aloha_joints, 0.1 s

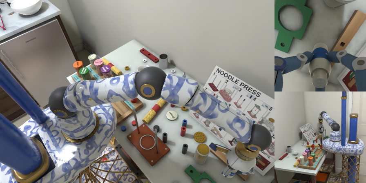R joints 45 64 -23 56 23 63 -62, 408 -512 98, 0 -2 -100, 100 -8 0, 29, tips 0 -23 146, 20 12 146, -19 11 146. Torso joints 564. Base. Camera 41 -524 878, 34 54 -77, 77 -63 -10
[0.784, 1.116, -0.409, 0.983, 0.398, 1.099, -1.077, 0.20, 0.000, -0.023, 0.146, 0.020, 0.012, 0.146, -0.019, 0.011, 0.146, 0.564, 0.000, 0.000, 0.000]

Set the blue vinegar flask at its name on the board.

[0.730, 1.001, -0.459, 1.077, 0.410, 1.138, -1.088, 0.10, 0.000, -0.013, 0.141, 0.007, 0.003, 0.139, -0.007, 0.004, 0.140, 0.565, 0.000, 0.000, 0.000]
